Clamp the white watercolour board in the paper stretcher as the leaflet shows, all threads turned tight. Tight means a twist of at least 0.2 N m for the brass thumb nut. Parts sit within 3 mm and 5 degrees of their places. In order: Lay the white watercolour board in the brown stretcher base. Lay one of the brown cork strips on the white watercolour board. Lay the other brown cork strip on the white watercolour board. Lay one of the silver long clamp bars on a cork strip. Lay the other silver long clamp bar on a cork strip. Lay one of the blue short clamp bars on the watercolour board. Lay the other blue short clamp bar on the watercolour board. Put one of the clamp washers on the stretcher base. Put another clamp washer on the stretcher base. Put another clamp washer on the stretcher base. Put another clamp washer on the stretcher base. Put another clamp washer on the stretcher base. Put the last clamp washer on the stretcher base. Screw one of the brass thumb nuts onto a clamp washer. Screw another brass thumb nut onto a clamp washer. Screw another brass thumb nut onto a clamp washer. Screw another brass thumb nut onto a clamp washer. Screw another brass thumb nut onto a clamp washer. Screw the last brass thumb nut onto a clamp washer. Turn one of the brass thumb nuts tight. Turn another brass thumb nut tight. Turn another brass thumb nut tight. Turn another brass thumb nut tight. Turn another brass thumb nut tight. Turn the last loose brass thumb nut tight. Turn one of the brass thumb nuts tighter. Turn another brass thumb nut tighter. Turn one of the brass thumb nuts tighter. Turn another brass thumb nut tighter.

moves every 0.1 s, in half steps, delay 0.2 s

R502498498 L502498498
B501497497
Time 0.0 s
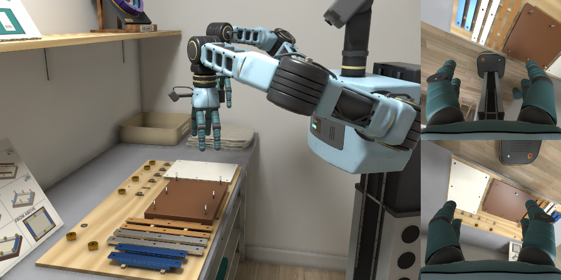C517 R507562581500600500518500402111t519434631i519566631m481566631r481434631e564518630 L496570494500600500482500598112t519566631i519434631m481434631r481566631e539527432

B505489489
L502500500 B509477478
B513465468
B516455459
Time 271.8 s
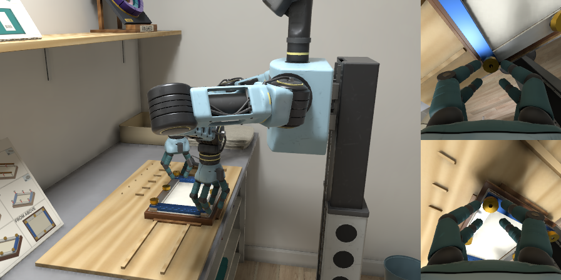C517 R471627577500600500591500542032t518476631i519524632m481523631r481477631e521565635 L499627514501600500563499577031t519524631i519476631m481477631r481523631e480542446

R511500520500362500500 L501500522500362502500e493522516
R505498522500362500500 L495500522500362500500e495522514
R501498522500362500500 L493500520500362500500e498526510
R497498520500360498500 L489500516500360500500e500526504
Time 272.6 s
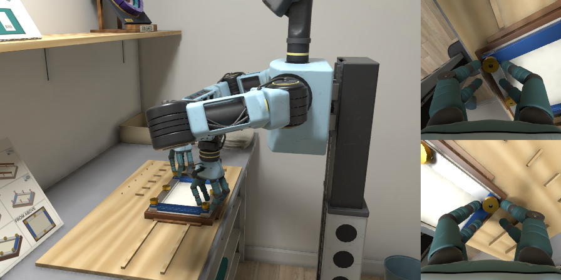C517 R473627584500600500447500585032t518476631i519524632m481523631r481477631e523559640 L498627521500600500415500553031t519524631i519476631m481476631r481523631e479551450

R480498505500362500500 L480500495500362502500
R480498501500360500500 L482500491500362502500e509514484
R482498497500368500500t500505500i500494499m500495500r500504500 L484500487500370502500t500494500i500506500m500505500r500496500
R488498498500410502500 L490498492500410500500
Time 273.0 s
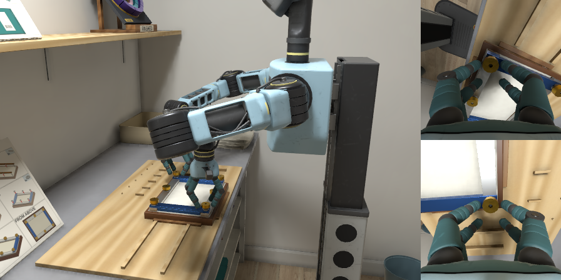C517 R469627586500600500402500517032t518476631i519524632m481523631r481477631e522557639 L494627521500600500404500472031t519524631i519476631m481476631r481523631e480555448

R496498498500458502500t500505500i500494500r500504500 L496498496500458500500r500496500
R502498500500494502500t500501500i500499500m500499500r500501500 L502500498500494500500t500496499i500506498m500505499r500495499
R504500500500514500500t500508497i500489496m500489496r500511497 L504500500500514500500t500490496i500516494m500514495r500486495
R510500502500554500500t500515494i500478490m500479491r500520492 L510500504500552500500t500485493i500523490m500521491r500479491
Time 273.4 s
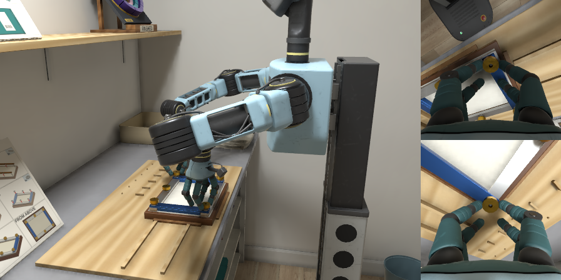C517 R467627586500600500409500459023t518480631i519520631m481519631r481480631e521556638 L492627520500600500436500423023t519519632i519480632m481481631r481520631e482557446

R516500503500596500500t500516493i500476489m500478490r500522490 L514498509500594500500t500488495i500519492m500514494r500486494
R522498501500626500500i500477491m500486494r500514494e508502506 L520498509500626500500t500491497i500516494m500503499r500496499e487480520
R524498497500636500500t500513496i500480493m500494498r500506498 L524498507500638500500t500493498i500513495m500498501r500502501e487476518
R522498491500640500500t500512497i500482494m500496499r500504499 L524498503500638500500t500494498i500511496m500497501r500503501e489476514
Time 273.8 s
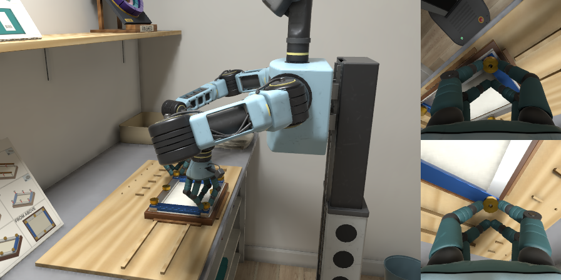C517 R468627586500600500401500484019t518482630i519518630m481505626r481494626e522557639 L493627520500600500419500442019t519517630i519482631m481494626r481506626e481557447

R521498487500640500500t500510497i500484494m500498499r500503499 L524498497500638500500t500494498i500510496m500496501r500504501e494480510
R517498485500640500500t500509497i500486495m500499500r500501500 L522498493500638500500t500495498i500508497m500496501r500504501e496480506
R515498481500640500500t501507498i500490496m500503501r500497501 L521498487500640500500r500503501e498478500
R509498478500640500500t501505499i500492498m500505502r500495502 L519498485500640500500t500493498i500511496m500501500r500499500e498474498
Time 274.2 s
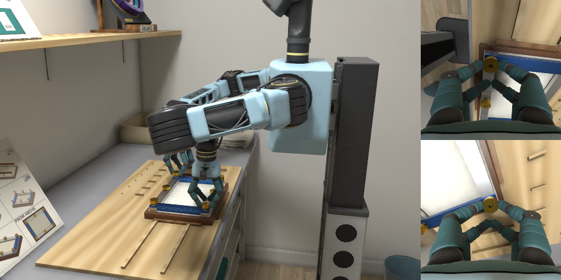C517 R472627585500600500422500563020t518482631i519518631m481506627r481493627e523557640 L496627521500600500402500521020t519518631i519481631m481491627r481509627e479553450

R505498478500640500500t500504499i500494498m500506502r500494502 L515498481500638500500t500490497i500515495m500505498r500495498e500472492
R501500478500640500500i500494498m500505502r500495502 L511498478500638500500t500489496i500517493m500507497r500493497e502474488
R497500478500640500500t500504499i500495498m500504501r500496501 L505498478500638500500i500516494m500505498r500495498e503470486
R491500480500640500500i500494498m500502501r500498500 L501498478500638500500t500491497i500514495m500501500r500499500
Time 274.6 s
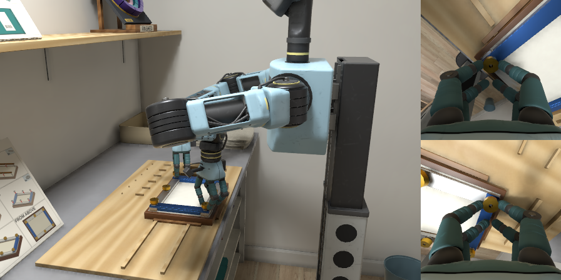C517 R473627582501600500495500600021t519481631i519519631m481510628r481489629e522560639 L500627519500600500451500587020t519518631i519482631m481491627r481510627e479548449

R489500484500640500500t500505499i500493498m500500501r500500499 L497498478500640500500i500513496m500499501r500501501
R485498485500638500500t500506498i500491497m500497499r500503499 L493498480500640500500t500493498i500512496r500502501
R482500489500638500500i500489497r500504499 L489498482500640500500i500511496m500498501e504468490
R480500495500638500500i500490497r500503500 L485498485500638500500t500494498i500510497m500498501r500502501
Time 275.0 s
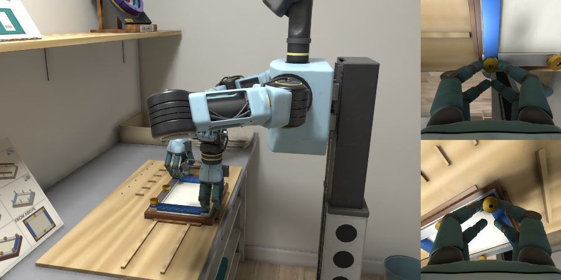C517 R472627578501600500572499570021t518481631i519519631m481513630r481486629e521563636 L500627515500600501533499595020t519518630i519482631m481493627r481508627e480544447

R480500499502640502500i500491497r500501500 L482498489500638502500i500509497m500497501r500503501
R482498503502640502500m500501500r500499500 L480498493500638502500
R482498507500640500500t501504499i500492498 L480498497500640500500t500494498
R484498511500640500500m500502501r500498501 L480498503500640500500
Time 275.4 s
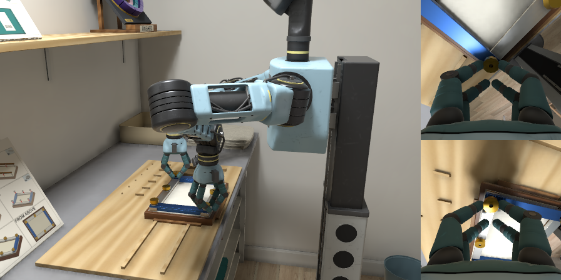C517 R468627577501600499600499493021t518482631i519519631m481510628r481489629e520565633 L497627513501600500592499538021t519518631i519482631m481491628r481509628e481539446

R487500516500640500500m500501501 L482498507500640500500t500493498i500511497m500501500r500499500e495472518
R491500518500640502500t500505499i500490497m500499500r500501500 L484498511500638500500t500492497i500512496m500502499r500498499
R495498522500640502500i500491498m500499500r500501500 L485498515500638500500r500497499
R499498522500638500500i500493498m500500499r500500499 L489498518500638500500r500498500
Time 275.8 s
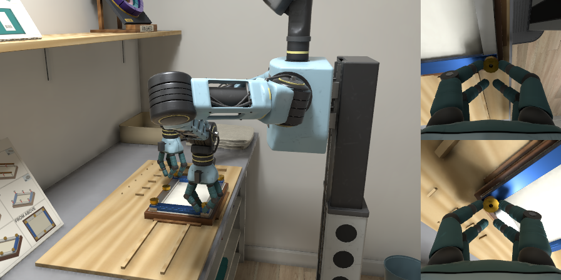C517 R465627579500600499560499420021t519481631i519519631m481512629r481487629e520568632 L493627513501600500590499456021t519518631i519482631m481490628r481511628e480535447

R503500520500630500500t500504499i500494498m500502501r500498501 L493498520500632500500t499493498i500511496
R505500514500592500500t500503499i500495498m500503501r500497501 L497498514500592500500r500501500
R504500506500548500500m500504501r500496501 L502498508500548500500
Ri500496499 Lt500493498i500510496m500499500
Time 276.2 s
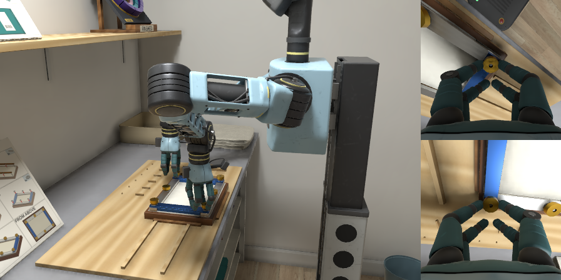C517 R464627582500600499481499402021t519481631i519519631m481512629r481488629e522572633 L491627515500600499528499404020t519518630i519482631m481491627r481509628e479532452

Ri500495498m500501500
Rt500505498i500491497m500497499r500503499
Ri500492498m500496499r500504499 L502498498t500494498i500508497
R502498500500496500500t500502500i500498500m500499500r500501500 L502498498500496500500t500498499i500503499
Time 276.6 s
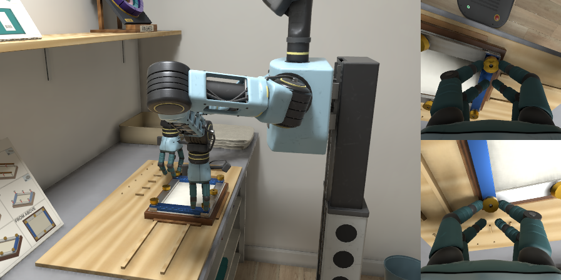C517 R464627583500600499461499408022t519481631i519519631m481515630r481484630e523573633 L491627517500600499508499400020t518518631i519482631m481491627r481510627e479531453

R502498498500494500500t500499500i500502500m500503500r500497500 L502498498500494500500t500501500i500499500r500501500
R502498498502492500500t500496500i500504500m500506501r500494501 L502498498500492500500t500503500i500497500m500497500r500503500
R502500496502484500500t500495500i500505500m500507501r500493501 L502498496500484500500t500504500i500496500m500496500r500505500
R500498492500448500500i500503500 L504500492500448500500e502500488
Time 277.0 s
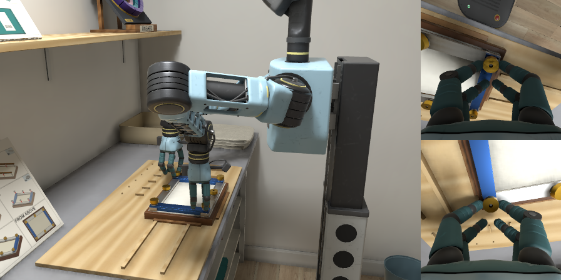C517 R464627583500600499463499407024t519480631i519520631m481514629r481485630e523572633 L491627516500600499510499400023t519520631i519480631m481490627r481510627e479532453

R501498484500406500500m500505501r500496501 L507500486500406500500m500493502r500507502e505504482
R503498480500376500500m500504501r500497501 L511500482500374500500m500492503r500507503
R505498478500364500500 L515500481500364500500m500492503r500507503
R511500480500362500500m500503500r500498500 L519500485500362502500m500494502r500506502
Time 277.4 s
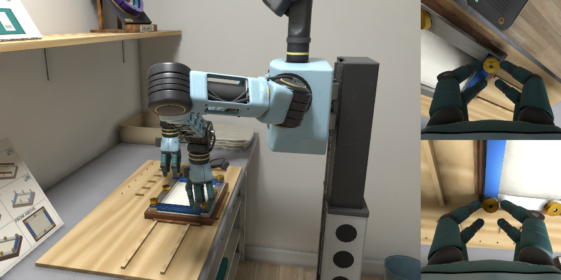C517 R464627581500600500499500400031t519476631i519524631m481520630r481479631e522572633 L491627515501600500545499411030t519523631i519477631m481485628r481516628e479532452

R513498482500360500500m500502500 L522500489500362502500m500496501
R517500487500360500500 L522498495500360502500e503518486
R520500489500360500500 L524498499500360500500e502522492
R522500493498362500500 L524498503500360500500e500522498
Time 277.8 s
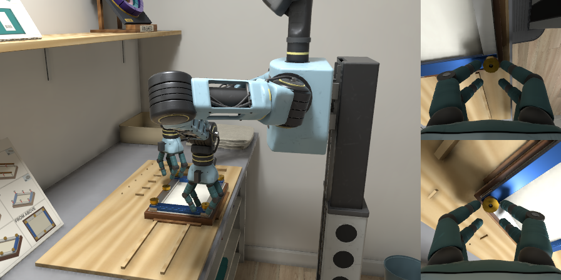C517 R466627578500600500574500433031t519476631i519524631m481523631r481477631e520569632 L494627512500600500596500473030t519523631i519477631m481478631r481522631e480535447

R524498497498362500500 L524500507500360500500e498526500
R524498503500362500500 L520500513500360500500e496528502
R524498507500362500500 L517500515500362500500r500501500e496530510
R520498511500362500500 L513500519500362500500e494528512
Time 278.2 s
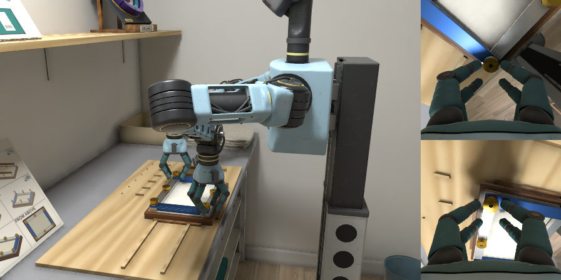C517 R469627577500600499599500511031t519476631i519524631m481524631r481477631e520566634 L498627513500600500583500555030t519523631i519477631m481477631r481523631e481539446

R518498513500360500500 L509500520500362500500e496528512
R515498517500360500500 L505500520500360500500e496526512
R511500520500360500500 L501500520500360502500
R507500520500362500500 L497500520500360502500
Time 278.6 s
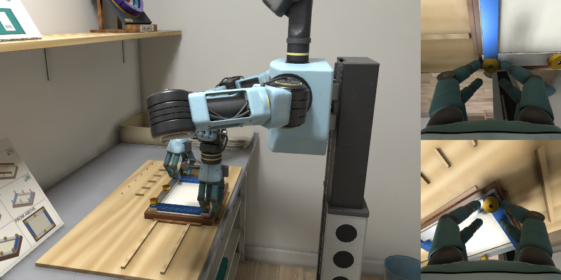C517 R472627579500600500558500581031t519476631i519524631m481524631r481477631e521563636 L500627516500600500515500599030t519523631i519477631m481477631r481524631e480544448

R501500522500362500500 L493498520500362502500
R497498520500362500500 L487498516500362500500
R493498520500360500500 L485500513500362500500e502524504
R489498518502360500500 L482500509500360500500e502516498
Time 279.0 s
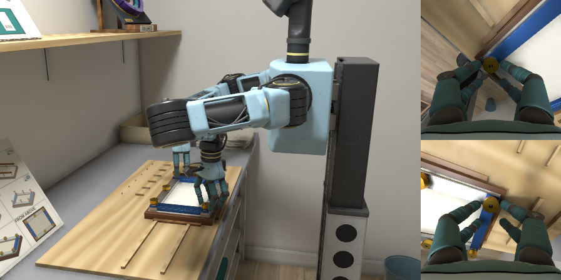C517 R473627582500600500478500597031t519476631i519524631m481524631r481477631e523561639 L499627520500600500435500576030t519523631i519477631m481477631r481524631e479549449

R485500513500360500500 L482500505500360500500
R484500509500362500500 L480500499500360502500
R482498505500362500500 L480500495500362502500
R480498501500362500500 L482500491500362502500e511520482
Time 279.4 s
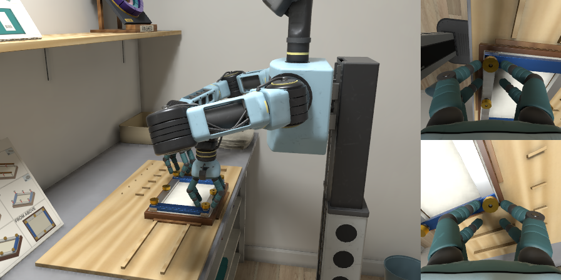C517 R471627586500600500412500548031t519476631i519524631m481524631r481477631e523558640 L496627521500600500400500502030t519523631i519477631m481477631r481524631e480553450

R480498497500368500500t500506500i500495500m500496500r500504500 L484498489502370500500t500496500i500504500m500504500r500495500e513516480
R488498498500410500500 L490500490500410500500e507506486
R496498498500458502500t500506500i500495500m500496500r500504500 L496500494500458500500t500496500i500504500
R502498500500494502500t500502500i500499500m500499500r500501500 L502500498500494500500t500499500m500502500
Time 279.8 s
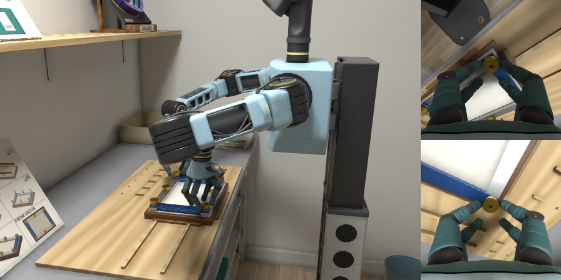C517 R467627586500600500405500469027t519479631i519522631m481522631r481478631e521556639 L492627520500600500430500429027t519521631i519478631m481479631r481522631e481557447

R504498502500514500500t500507497i500489496m500490497r500510497 L504498502500514500500t500491497i500515495m500515495r500485495
R510500502500552500500t500513495i500480492m500482493r500518493e502496502 L508498506500554500500t500483493i500527488m500526488r500474488
R516500503500596500500t500514494i500479491m500481492r500519492 L514500509500596500500t500481491i500529485m500526486r500473486
R522498501500626500500t500513495m500488495r500512495 L520498509500626502500t500482493i500527487m500515492r500485492
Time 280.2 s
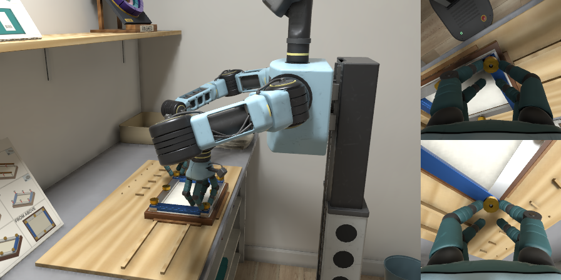C517 R467627586500600500407500464021t519482631i519519631m481516630r481485630e521556638 L492627520500600500433500425020t519518630i519482631m481488629r481513629e482557446

R522498497500636500500t500511496i500483494m500497499r500503499 L524498507500636500500t500486495i500523490m500509496r500491496
R522498491500638500500t500509497i500486495m500500501r500500501 L524498503500638500500t500488496i500521492m500506498r500493498e491482516
R521498487500640500500t500508498i500488496m500502501r500498501 L524498497500640500500t500489496i500518493m500505498r500495498e492474510
R517498485500640500500t500507498i500489496m500502501r500498501 L522498493500640500500t500490497i500516494m500503499r500497499
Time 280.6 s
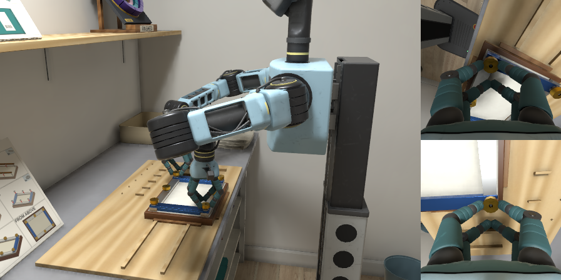C517 R470627586500600500407500536020t519482631i519518631m481507626r481494626e522557640 L495627521500600500401500489019t519518630i519482630m481494626r481506626e480555448

R515498481500640500500i500490497m500503501r500497501 L520498489500640500500t500491498i500514495m500502500r500498499
R509498478500640500500t500506498i500491497m500503501r500496501 L519498485500638500500t500492498i500513496m500501500r500499500
R505498478500640500500i500492498m500504502 L515500481500638500500t500493498i500511496m500499500r500501500e500472496
R501500478500640500500r500497501 L511500478500640500500t500494498i500510497m500498501r500503501
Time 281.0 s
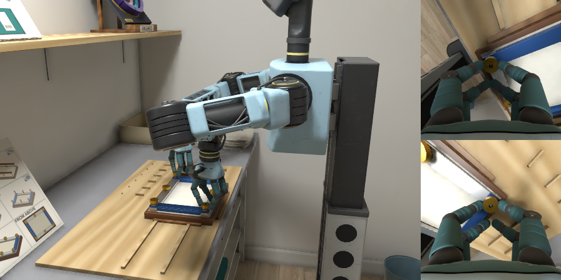C517 R473627583500600500465500594021t519482631i519519631m481509628r481491628e523559640 L499627520500600500426500568020t519518631i519482631m481493627r481506627e479551450

R497500480500640500500i500491497m500501500r500499500 L507500478500640500500t500496499i500507498m500496502r500504502
R493500482500640500500t500507498i500490497m500499499r500501500 L501500478500640500500m500496502r500504502
R489498484500638500500 L497500478500638500500i500506498m500496501r500504501
R485498485500638500500t500508498i500489497m500498500r500503500e489510484 L493500480500638500500t500496499e504468490
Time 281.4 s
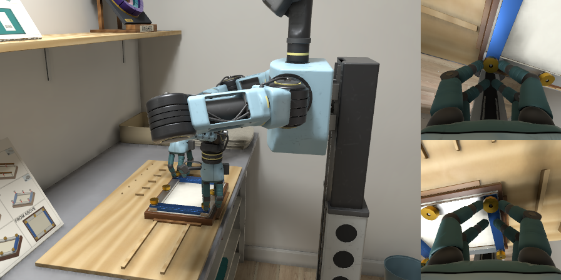C517 R473627579501600500547500588021t518481631i519519631m481512629r481488628e522562637 L500627517500600501502499600021t519518631i519481631m481491628r481509628e479546448

R482498489500638500500m500498500 L489500482500640500500
R480500493502640500500r500501500 L485500485500640500500i500507498r500499500
R480500499502640500500t500506498i500490497m500501500r500499500 L482500489498640500500t500494498i500509497m500503499r500497499
R482498503502640502500t500504499i500493498m500504501r500496501 L480500493498640500500t500493498i500510497m500504499r500496499
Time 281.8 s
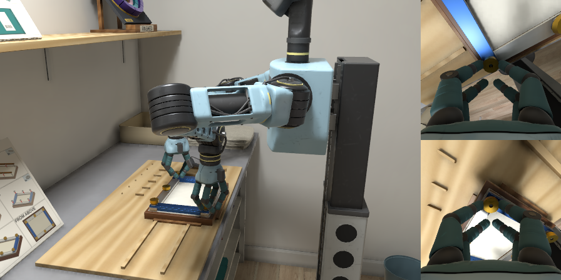C517 R470627577501600499597499524020t518482631i519519631m481510628r481491628e520565635 L499627513500600501576499565021t519519631i519481631m481488629r481512629e480541446

R482498507500640502500t500503499i500494498m500505501r500495501 L480500497500640500500e500474510
R486500511500640502500i500495499m500505502r500495502 L480500503500640500500e495470514
R487500516500638500500r500496501 L482500507500638500500t500494498i500509497m500499500r500501500
R491500518500638500500t500506498i500492497m500499500r500501500 L484500511500638500500t500495499i500508498
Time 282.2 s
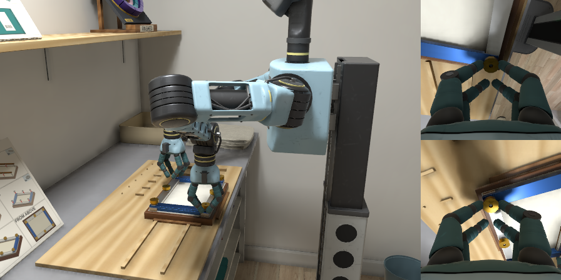C517 R466627578500600499582499443021t518481631i519519631m481513629r481487629e520568633 L495627512501600500599499486020t519518631i519482631m481491628r481509628e481537446

R495500520500638500500i500491497m500497499r500503499 L485500515500640500500t500496499i500507498m500497501r500503501
R499500522500640500500 L489498518500640500500
R503498520500632500500 L493500520500632500500i501506498
R503498514500592500500 L497500514500592500500i501506498
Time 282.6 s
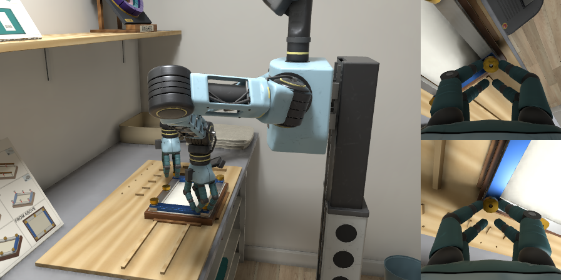C517 R464627581500600499512499401021t518481631i519519631m481513629r481487629e521570632 L492627514501600500555499417021t519519631i519481631m481489629r481511629e480533450

R504498506502548502500 L500500506500548502500i501506498
hold
hold
Lt499495499i501507498
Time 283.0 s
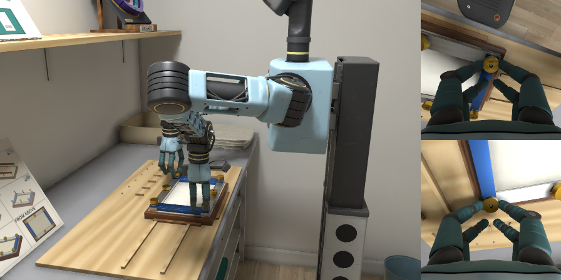C517 R465627583499600500461500408021t518481631i519519631m481512629r481488629e523572633 L491627516500600499507499400021t519519631i519481631m481488629r481512629e479531453

Ri499492497m500501500r500499500 Li501508498
Rt500505499i499492498 Li501508498
Ri499492498 L502500500i501507498
R500498498i499491497 Lt500496498i501506498m500499500r500501500
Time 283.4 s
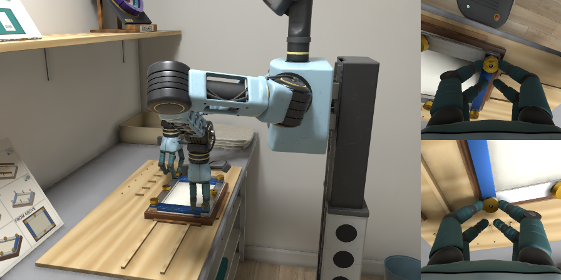C517 R465627583499600500461500408021t518481631i519519631m481512629r481488629e523572633 L491627516500600499507499400021t518518631i519481631m481488629r481512629e479531453

Ri499491497m500499500r500501500 Lt500497499i501506499m500498501r500502501
Ri499492497 Li501505499
Ri499493498m500501500r500500501 Lt500495499i501508498m500501500r500499500
Ri499493498r500499500 Lt500494498i501509497m500503499r500497499
Ri499494498r500498500 Li501508498
R500498500500498500500t500502499i499497499r500499500 L502500498500498500500t500497499i500504499m500501500r500499500
R500498498500496500500t500501500i500499500m500499500r500501500 L502500498500496500500t500501500i500499500m500498501r500502501e500494500
R500498498500492500500t500498500i500502500m500501500r500499500 L502500498500494500500t500503500i500498500m500495501r500505501
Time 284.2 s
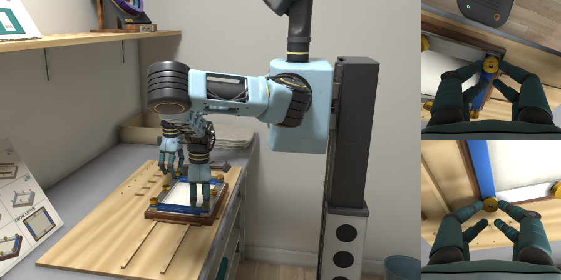C517 R464627583499600500461500408021t518481631i519518631m481513629r481487629e523572633 L491627517500600499507499400021t518518631i519482631m481489629r481511629e479531453

R502500498500492500500t500496500i500504500m500504500r500496500 L502500498500492500500t500505500i500496500m500493501r500507501
R500500494500468500500t500495500i500506500m500507501r500492501 L502500494500466500500t500505500i500496500m500494500r500506500
R500500488500424500500t500497500i500503500m500508502r500492502 L506498488500422500500t500502500m500494500r500506500
R503498480500384500500r500493502 L511498482500384500500m500494500r500506500
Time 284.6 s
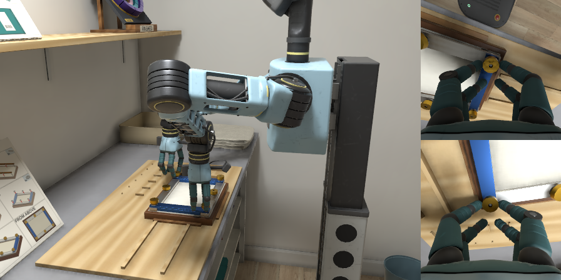C517 R464627583499600500465500406027t518478632i519521631m481515629r481485629e523572633 L491627516500600499511499401028t518522631i519478631m481484630r481516630e479531454

R505498478500364500500m500504501 L515498481500362500500m500495501r500505501e509518472
R509498478500360500500m500503500 L517500483502356500500e509514474
R513498480500360498500m500502500 L521500487500356500500m500498501r500502501e507520480
R517498485500358500500r500499500 L522500493500356500500e505524484
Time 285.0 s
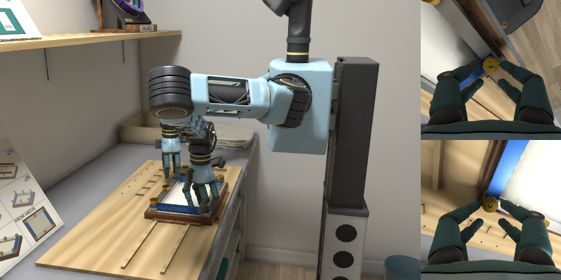C517 R464627580499600500531500405032t518476632i519524631m481522631r481478631e521570632 L492627513500600500571499430031t518524631i519476631m481478630r481522630e480533450

R521500487500358500500 L524500497500356500500r500501500e502526488
R522500493500358500500 L524500501500354500500m500499500e500524492
R522498497500358500500 L524498507500354500500
R524498501500358500500 L522500511500356500500
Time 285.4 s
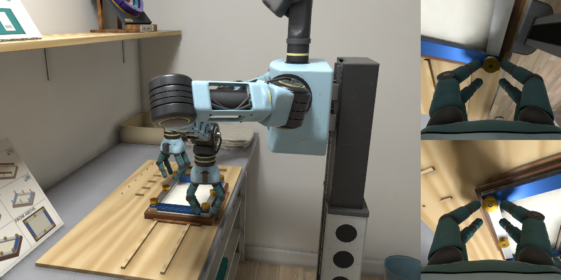C517 R467627577500600499592500462032t518476632i519524631m481523631r481477631e520568633 L496627512501600500599499510031t518524631i519476631m481477631r481523631e481537446

R524500505500358500500 L519500517500356500500
R522500509500358500500 L515500519500356500500e494530512
R519500515500358500500 L511500520500354500500e495530514
R515498517500358500500 L505500522500354500500e495528516
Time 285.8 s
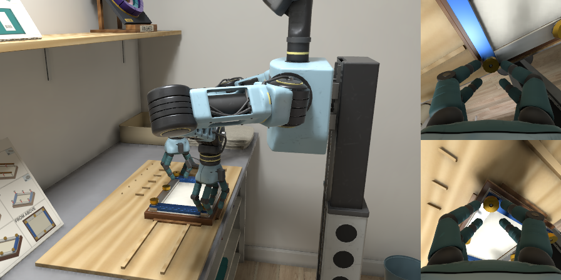C517 R471627577500600500589500546032t518476632i519524631m481523631r481477631e520565635 L499627514501600500556499583031t518524631i519476631m481476631r481523631e480542446

R511498520500358500500 L499498522500354500500e497530514
R507498520500358500500 L495500522500356500500e496524512
R503500522500358500500 L491500520500356500500
R497498520500358500500 L487500516500356500500
